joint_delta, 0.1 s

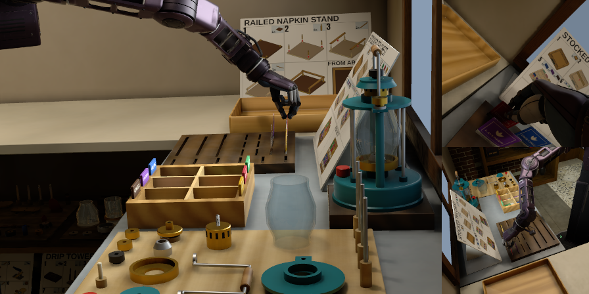R joints 77 29 -110 61 42 -56 97, 652 -246 898, 8 -6 -100, 80 -59 10, 1, tips 12 33 105, 20 46 106, 6 46 106, -9 34 56, -18 33 50. Torso joints 753. Base. Camera -390 -1686 1263, 49 84 -24, 85 -52 -6

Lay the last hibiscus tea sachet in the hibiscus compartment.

R500500501499500501499499t501507497i499497499m500497499r500500498l501500498 B500500500
